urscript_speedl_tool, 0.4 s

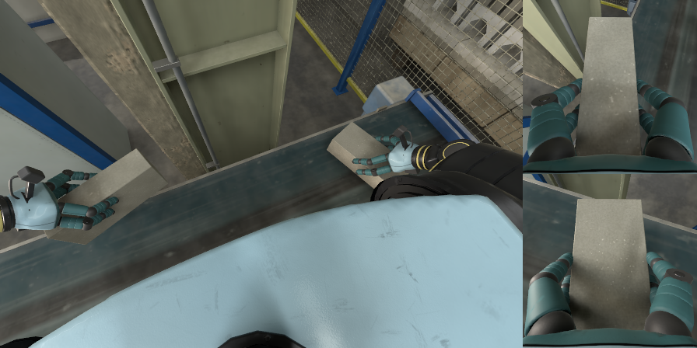R 332 574 318, -43 77 48, 73 -2 68, 95, tips 18 -55 132, 19 56 132, -19 60 131, -19 -61 132. L -350 448 147, 49 74 46, 70 -1 -72, 58, tips 18 36 131, 19 -38 131, -19 -38 131, -19 36 131. Base. Head -23 66. Camera 960, 0 92 40, 100 0 0

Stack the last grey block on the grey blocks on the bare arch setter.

speedl(in_tool([0.006, -0.129, -0.010, 0.26, 0.01, 0.20]), a=5) # right
rq_move(118) # right
set_thumb([-0.001, 0.006, -0.001]) # right
set_index([0.000, -0.018, 0.000]) # right
set_middle([0.000, -0.022, 0.000]) # right
set_ring([0.000, 0.024, 0.001]) # right
speedl(in_tool([0.002, 0.002, 0.000, 0.00, -0.01, 0.00]), a=5) # left
rq_move(156) # left
set_thumb([0.000, 0.000, 0.000]) # left
set_index([0.000, 0.000, 0.000]) # left
set_middle([0.000, 0.000, 0.000]) # left
set_ring([0.000, 0.000, 0.000]) # left
set_base([0.000, -0.001, -0.001])
set_head([0.00, 0.00])
